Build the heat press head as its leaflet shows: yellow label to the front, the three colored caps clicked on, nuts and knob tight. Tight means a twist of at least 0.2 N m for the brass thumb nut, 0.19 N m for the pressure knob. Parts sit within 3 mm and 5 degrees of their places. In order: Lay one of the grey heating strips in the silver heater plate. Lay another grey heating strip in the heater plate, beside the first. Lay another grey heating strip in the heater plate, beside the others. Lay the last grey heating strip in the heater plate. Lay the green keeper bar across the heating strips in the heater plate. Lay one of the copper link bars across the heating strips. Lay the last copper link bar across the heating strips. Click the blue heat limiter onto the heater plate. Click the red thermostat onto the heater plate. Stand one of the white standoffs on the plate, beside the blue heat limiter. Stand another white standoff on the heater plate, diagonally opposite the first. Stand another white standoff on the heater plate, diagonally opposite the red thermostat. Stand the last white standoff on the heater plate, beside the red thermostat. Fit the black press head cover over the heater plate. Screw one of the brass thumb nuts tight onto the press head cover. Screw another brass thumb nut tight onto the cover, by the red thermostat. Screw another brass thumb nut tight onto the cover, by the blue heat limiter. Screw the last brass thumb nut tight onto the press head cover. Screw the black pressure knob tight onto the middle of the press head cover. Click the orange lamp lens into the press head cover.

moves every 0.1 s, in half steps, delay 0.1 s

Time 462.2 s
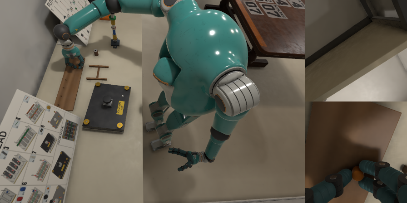C560 R407692410500600500592501540007t500487645i512512647m488510647e463616457 L562734287402484487520442421126t500575645i512426647m488426647e604672310

R500494500m500495498
R500478500i500494498
R505460496
R515446488
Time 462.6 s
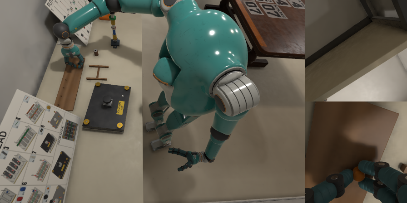C560 R407687410499600500592501540004t500489644i512511646m488510646e463614458 L561734286402484487520442421126t500575645i512426647m488426647e604672310

R535444475m500495498
R554450460501498498500
R570462448
R579476442
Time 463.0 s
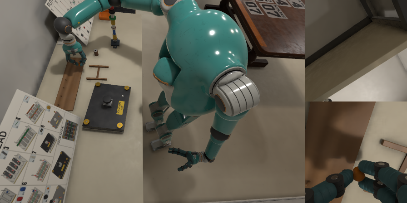C560 R418677402499600500591501540004t500489644i512511646m488510646e464610461 L561734287402484487520442421126t500575645i512426647m488426647e604672310

R585488440500498500500
R588494438
R588498438499498497500
R587500437499498497500
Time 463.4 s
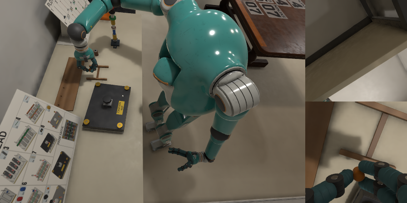C560 R434675390499600500591501541004t500489644i512511646m488510646e463610460 L561734287402484487520442421126t500575645i512426647m488426647e604672310

R587502437
R587502437501498498500
R587500437501496498500e485516450
R586500439e486516443
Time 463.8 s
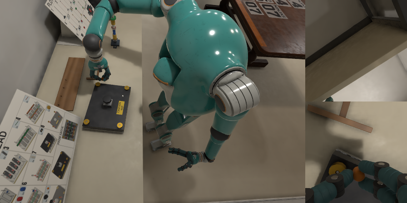C560 R456675375500600500590500543004t500489644i512511646m488510646e460615450 L561734287402484487520442421126t500575645i512426647m488426647e604672310

R586500439
R586502439499498497500
R577502443
R564502454500498500500
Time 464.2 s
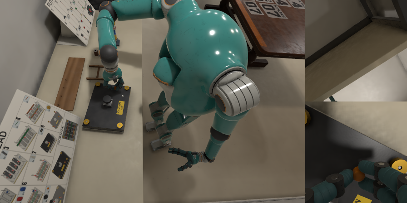C560 R474675362500600500590500544004t500489644i512511646m488510646e459620436 L561734286402484487520442421126t500575645i512426647m488426647e604672310

R546508468
R525516482
R511518492
R504510497
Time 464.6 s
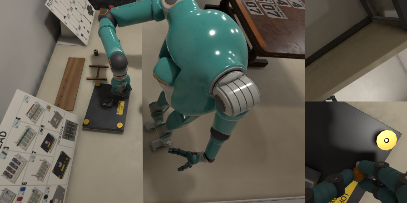C560 R481677357500600500589500545004t500489644i512511646m488510646e459623429 L561734286402484487520442421126t500575645i512426647m488426647e604672310

hold
hold
R496502503499500497500
R495504504499500493500
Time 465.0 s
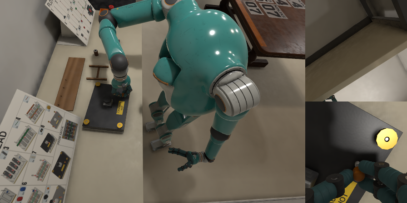C560 R481678357501600500589500545004t500489644i512511646m488510646e459624429 L561734286402484487520442421126t500575645i512426647m488426647e604672310

R495506504499500493500
R497506501499500493500
R500506500
R500506500
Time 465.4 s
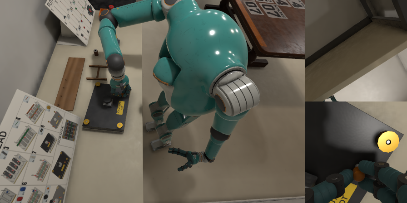C560 R480679358506600499589495545004t500489644i512511646m488510646e460624431 L561734287402484487520442421126t500575645i512426647m488426647e604672310

R499508502
R499510502
R500512500
R500510500
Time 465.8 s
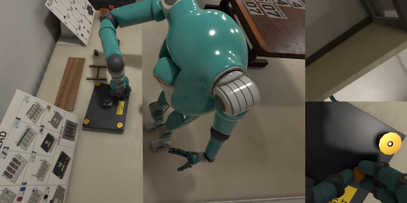C560 R480681358506600499589495545004t500489644i512511646m488510646e460625431 L561734287402484487520442421126t500575645i512426647m488426647e604672310

R500506500
hold
hold
Rt500505498i500495498m500496498
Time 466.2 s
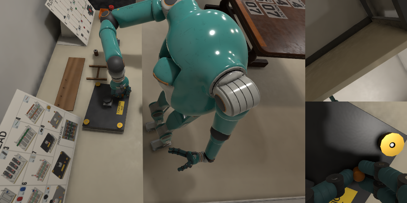C560 R480682358506600499589495545004t500489644i512511646m488510646e460626432 L561734287402484487520442421126t500575645i512426647m488426647e604672310

Rt500502500i500498500m500499500
Rt500499500i500501500m500501500
Rt500498500i500502500m500502500
Rt500497500i500503500m500504500
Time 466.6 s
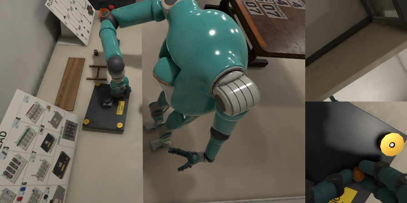C560 R480682358506600499589495545006t500488645i512512647m488511646e460626432 L561734287402484487520442421126t500575645i512426647m488426647e604672310

Rt500496500i500504500m500505500
Ri500504500
hold
Rt500498500m500501500
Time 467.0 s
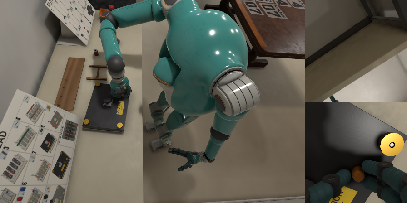C560 R480682358506600499589495545015t500484645i512517646m488516646e460626432 L561734287402484487520442421126t500575645i512426647m488426647e604672310

hold
R500498500
R504490502501500507500
R507480504501500512500t500499500m500501500
R511476506
R516478508501500503500t500499500i500501500m500502500
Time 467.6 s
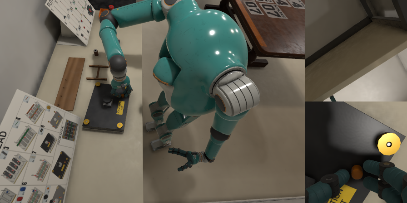C560 R481680358501600499589499545016t500483645i512517646m488516646e460625431 L561734287402484487520442421126t500575645i512426647m488426647e604672310

R520488510
R520496508t500499500
R514502507
R507504504t500499500
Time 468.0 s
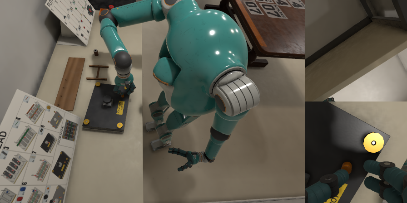C560 R485677360500600500589501545019t500482645i512518646m488518646e460624431 L561734287402484487520442421126t500575645i512426647m488426647e604672310

hold
hold
hold
R500504500
R500508500t500500501
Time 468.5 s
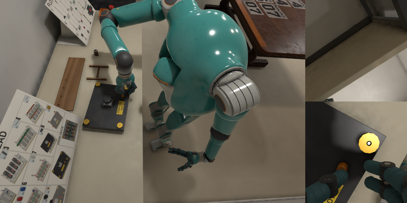C560 R485677361500600500589500545020t500481645i512518646m488518646e460625431 L561734286402484487520442421126t500575645i512426647m488426647e604672310

R500512500
R501514498
R502520501
R502526501t500498501
